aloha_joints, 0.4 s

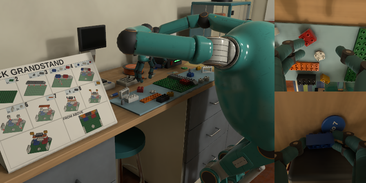R joints 126 34 -111 53 104 -78 31, 674 -156 26, 10 -29 -95, 98 20 4, 42, tips 0 -30 145, 12 29 146, -12 29 146. L joints 106 77 -70 117 -83 88 -25, 462 212 77, 1 0 -100, 0 -100 0, 57, tips 0 38 146, 12 -36 147, -12 -37 147. Torso joints 376. Base. Camera -374 1129 494, 65 -67 -37, -72 -70 0
[1.851, 1.344, -1.220, 2.048, -1.451, 1.536, -0.435, 0.45, 0.000, 0.038, 0.146, 0.012, -0.036, 0.147, -0.012, -0.037, 0.147, 2.200, 0.593, -1.945, 0.926, 1.813, -1.360, 0.549, 0.34, 0.000, -0.030, 0.145, 0.012, 0.029, 0.146, -0.012, 0.029, 0.146, 0.376, 0.000, 0.000, 0.000]

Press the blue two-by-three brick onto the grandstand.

[1.851, 1.344, -1.220, 2.048, -1.450, 1.536, -0.435, 0.45, 0.000, 0.038, 0.146, 0.012, -0.036, 0.147, -0.012, -0.036, 0.147, 2.241, 0.602, -1.922, 0.943, 1.820, -1.411, 0.553, 0.22, 0.000, -0.016, 0.141, 0.012, 0.016, 0.143, -0.012, 0.016, 0.143, 0.376, 0.000, 0.000, 0.000]
